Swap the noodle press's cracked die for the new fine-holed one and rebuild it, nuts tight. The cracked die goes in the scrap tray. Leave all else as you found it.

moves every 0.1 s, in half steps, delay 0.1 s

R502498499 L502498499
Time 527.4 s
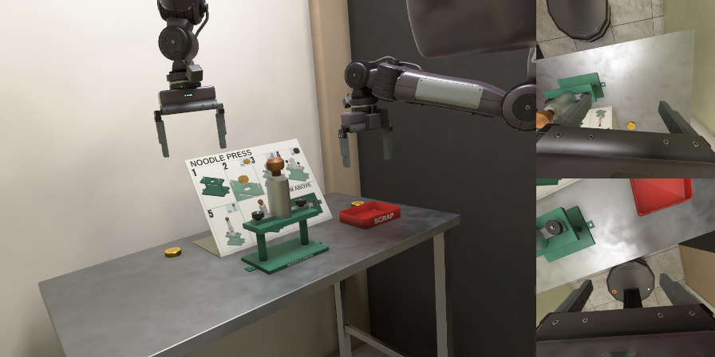C511 R561547505500600500594500534110e631517453 L462523463500600500406500466110e472423395

hold
R503496505504498501500
R500490515510494501500
R499484527517488498500
R496478536525484499500
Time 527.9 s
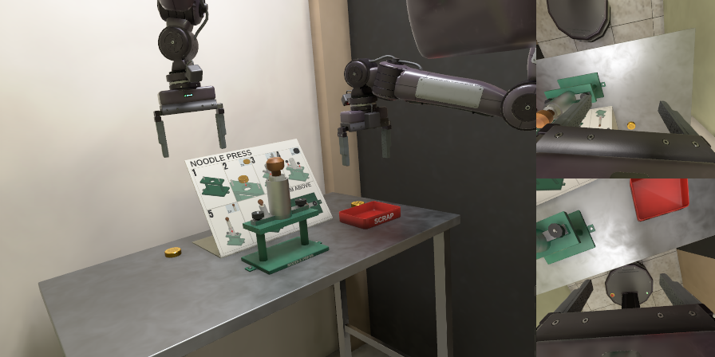C511 R561545508501600507592497538110e633516456 L462523463500600500406500466110e472423395

R492472544531478500500
R489464549535474499500
R484456552540470498500
R478450552544464499500
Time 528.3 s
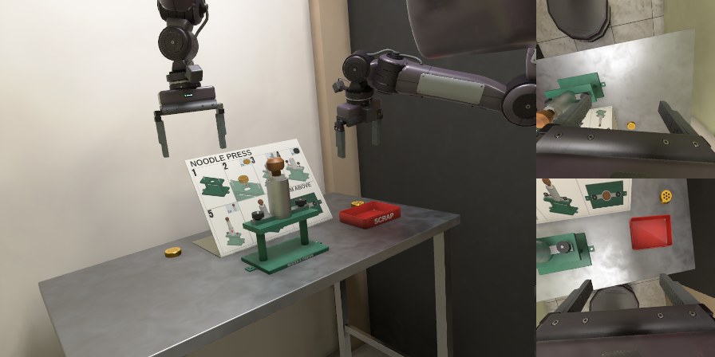C511 R557537519498594534583483553110e638514467 L462523463500600500406500466110e472423395

R470444548544460499500
R462442540543458501500
R454438531543454503500
R449438521541452503500e512454563
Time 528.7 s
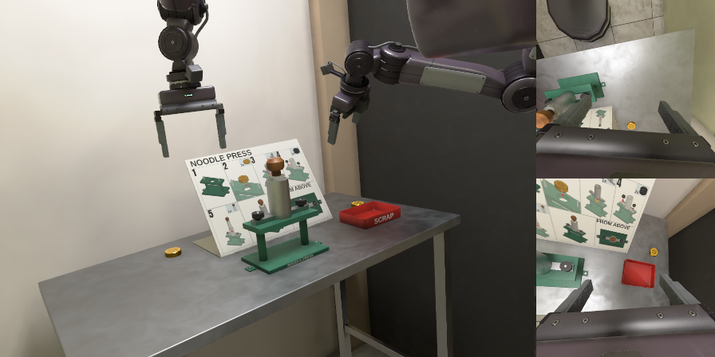C511 R548525529481578560562462568110e645507481 L462523463500600500406500466110e472423395

R442438509536452504500e505446566
R438440498530450504500e506440562
R439442490528450503500e505436559
R444448479525448500500e505430557
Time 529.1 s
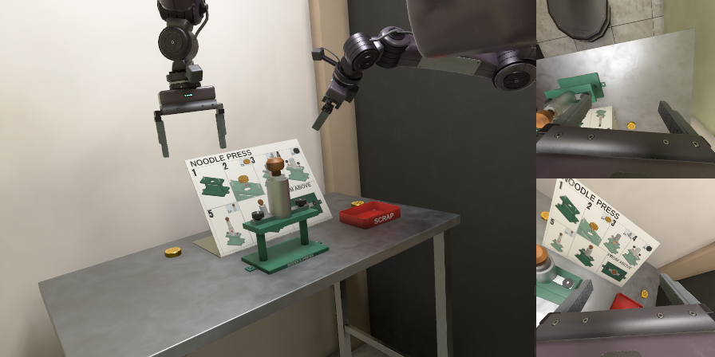C511 R534512529455561566536444575110e647493496 L462523463500600500406500466110e472423395

R453460473521448497500e504424553
R469472471517450492500e507420550
R486486474514452487500e509414544
R504496478511456482500e512408539
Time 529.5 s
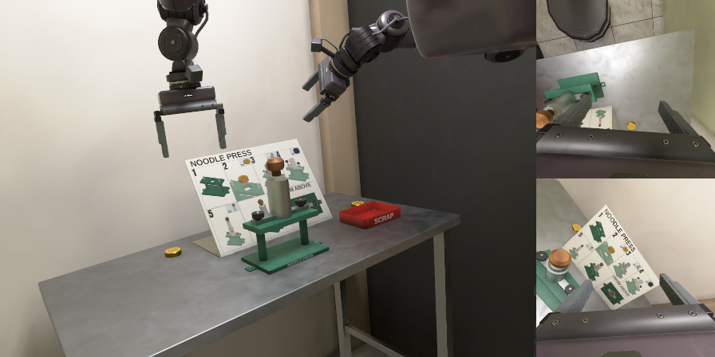C511 R526506524435555553502433574110e649475507 L462523463500600500406500466110e472423395

R523506485506460477500e514408531
R541514493503464472500e517406523
R558518501501470467500e516408517
R574516512497478466500e518406509
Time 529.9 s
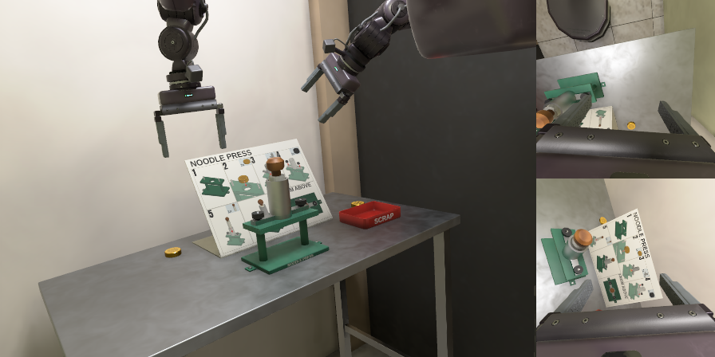C511 R534509522436568537468433567110e654455512 L462523463500600500406500466110e472423395

R588514520493484465500e522410504
R600508523491490464500e524416496
R609502525489498464500e525418490
R615494527489504466500e523422485
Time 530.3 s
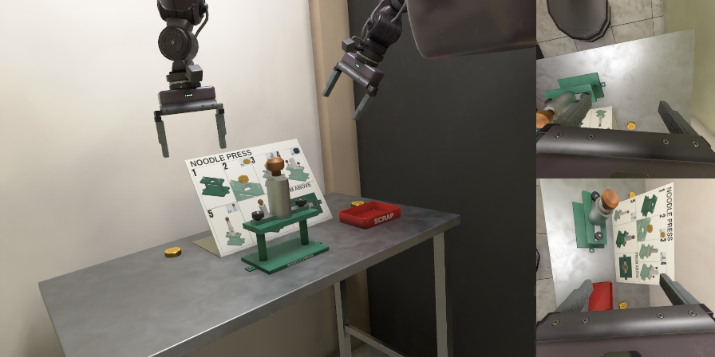C511 R556511528455585527447450568110e660435511 L462523463500600500406500466110e472423395

R616486523486506467500e524430482
R615480519485510471500e525436478
R610474513485514473500e525440476 L503496497
R606470508485518477500e521448475
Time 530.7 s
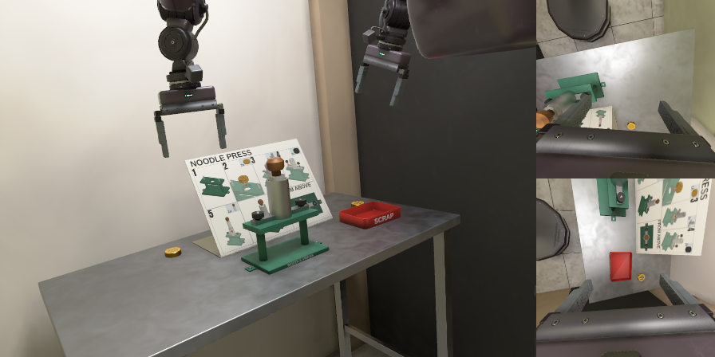C511 R581507532477595520443470577110e668420506 L462523463500600500406500466110e472423395

R599468502485518479500e522452473
R590466497484518483500e517458474
R578466494485518486500e517464476
R569470490487518488500e514470479
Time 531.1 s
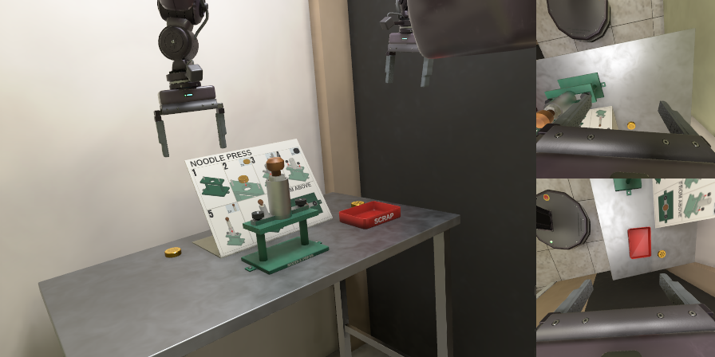C511 R601499532492599511452487587110e674410500 L462523463500600500406500466110e472423395

R561472488488518491500e513476481
R551474489489516493500e511480482
R542478489491512494500e506484485
R534482489493510496500e505488489
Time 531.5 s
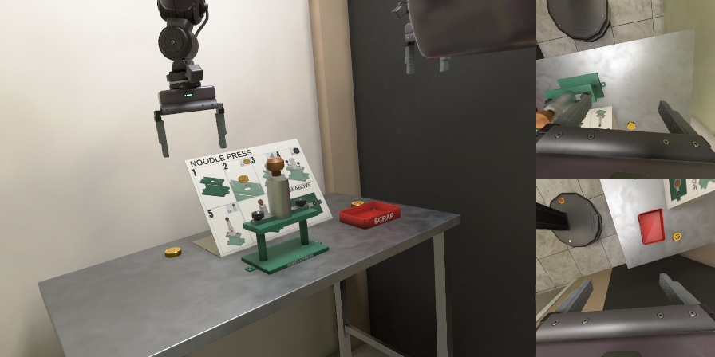C511 R612494530499600503463497593110e678406495 L462523463500600500406500466110e472423395

R525488490495508497500e502490492
R516492494496504499500
R509496496498502499500
hold
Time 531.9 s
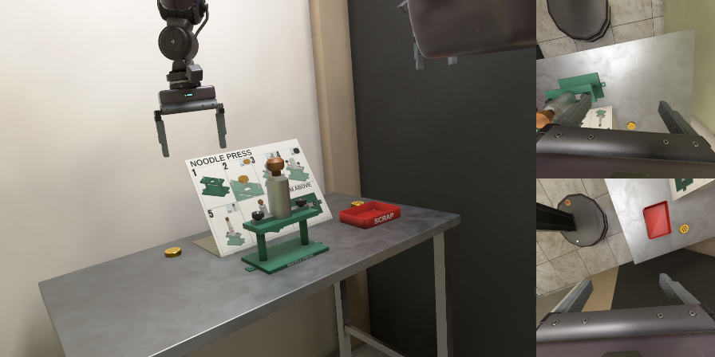C511 R615492529500600500467500594110e680405493 L462523463500600500406500466110e472423395

hold
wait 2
R503498497
R505498495
hold
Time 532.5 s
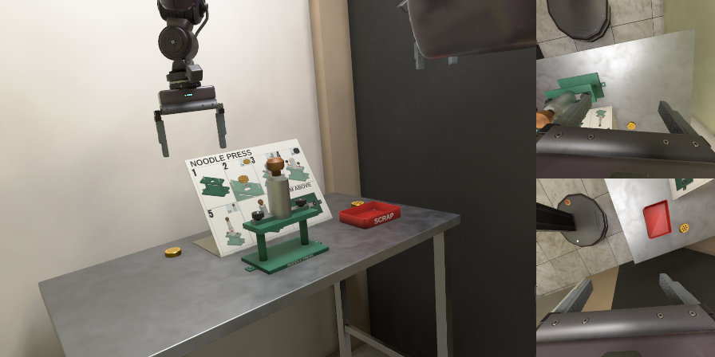C511 R615492529500600500467500594110e680404493 L462523463500600500406500466110e472423395

hold
hold
R502502499 L502502499
R502512499e493510502 L502510499e500510508
R502526499e493526502 L503522497e500524506
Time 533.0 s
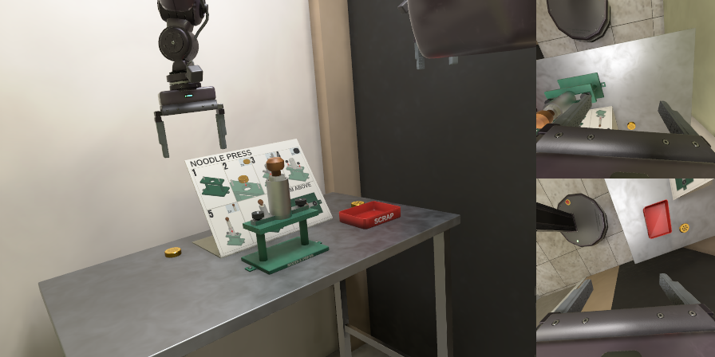C511 R616493529500600500467500594110e680405493 L462524463500600500406500466110e472424395

R502536499e495538503 L503536497e500534506
R502546499e497544505 L502546499e499538510
R502548499e497544505 L502546499e499538510
R503540497e495540503 L502538499e500536508
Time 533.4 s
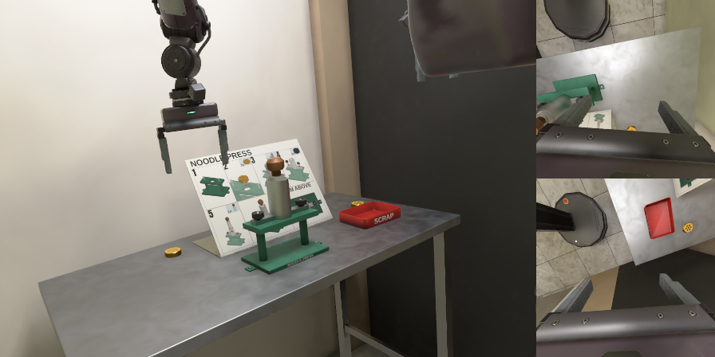C511 R616503529500600500467500594110e680415494 L462534463501600500406500466110e472433396

R505536497e496538501 L503536497e500536506
R505536497e495540503 L503536497e500536506
R502538499e495540503 L503536497e500536506
R502540499e493540502 L502536499e500538506
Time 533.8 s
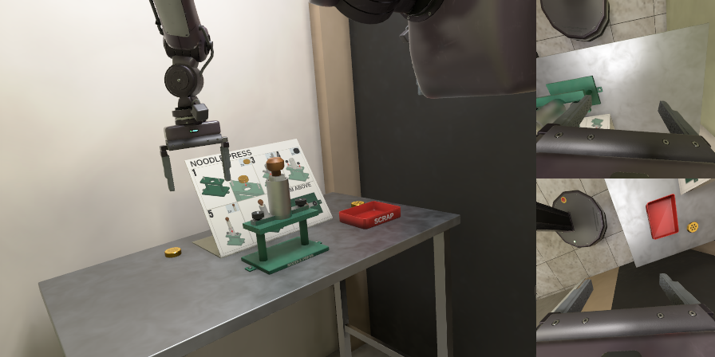C511 R616512529500600500467500594110e680423494 L462543463500600500406500466110e472442395

R502542499e495542503 L502540499e500540508
R502540499e495542503 L502540499e500538508
R502538499e495540503 L502538499e500536506
R502532499e496538501 L503530497e501534504
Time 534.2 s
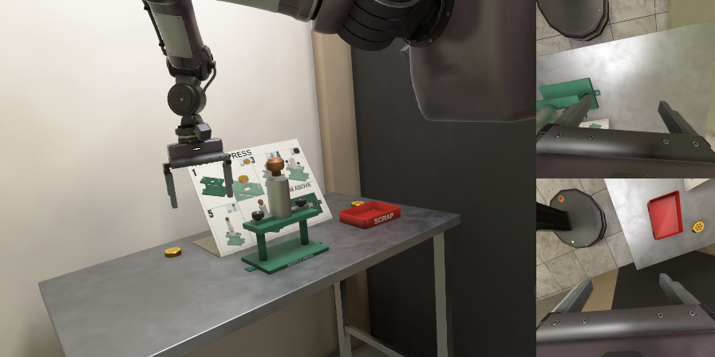C511 R616521529500600500467500594110e680433494 L462552463500600500406500466110e472451396

R503520497e496530499 L503518497e501528502
hold
hold
hold
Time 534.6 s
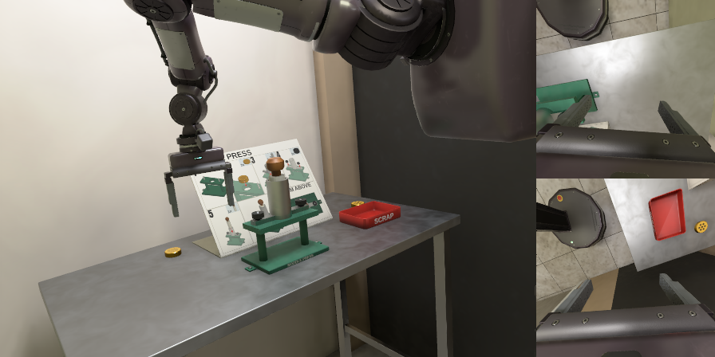C511 R616523528500600500466500594110e680436493 L462555463500600500406500466110e472455395

hold
hold
B501502502
B507509513
B515521529
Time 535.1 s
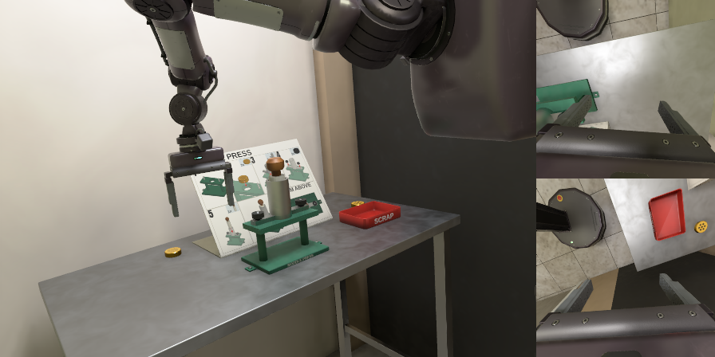C511 R613524529499600500465500594110e677436495 L460554461500600500406500465110e471455394

B523534545
B528542555
B530545559
B527542555
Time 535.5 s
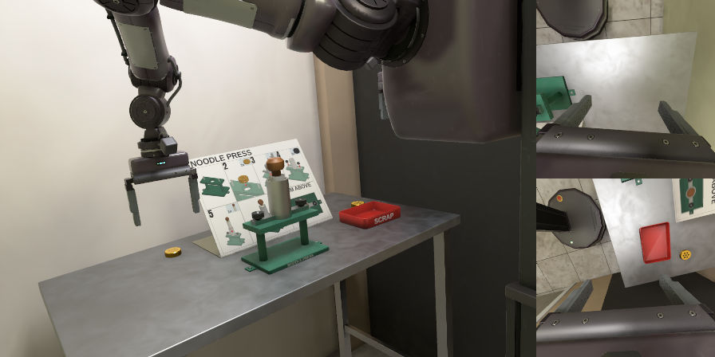C511 R577524534500600500453500588110e640436510 L435555446500600500412500452110e453455378

B522535545
B515523531
B506509514
hold
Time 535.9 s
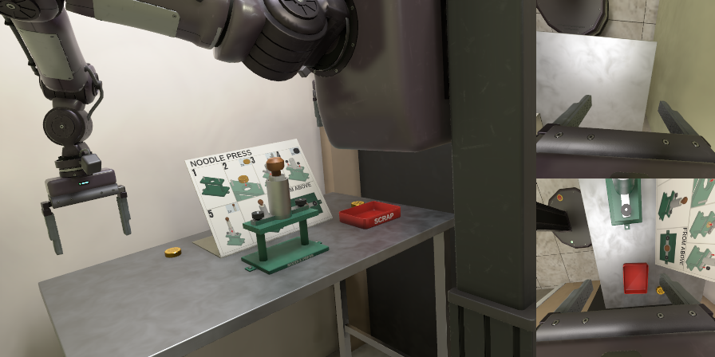C511 R544523532501600500442500581110e618436516 L414555427501600501419501442110e444455364

hold
hold
hold
hold
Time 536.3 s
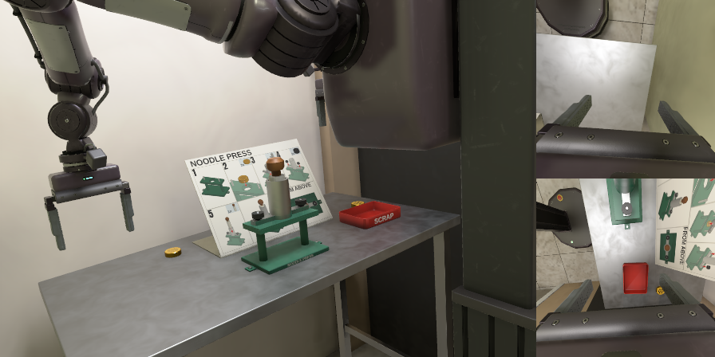C511 R548524533500600500442500582110e618436516 L418554428500600500418500442110e445455366

hold
hold
hold
hold
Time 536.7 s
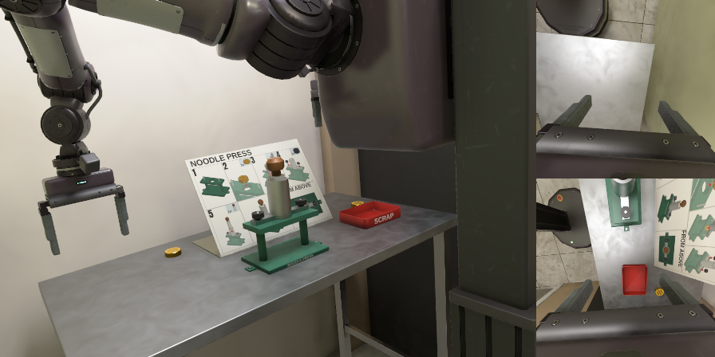C511 R546524532500600500442500582110e618436516 L416555427501600500419501442110e444455365

hold
hold
L499500496
L500498494
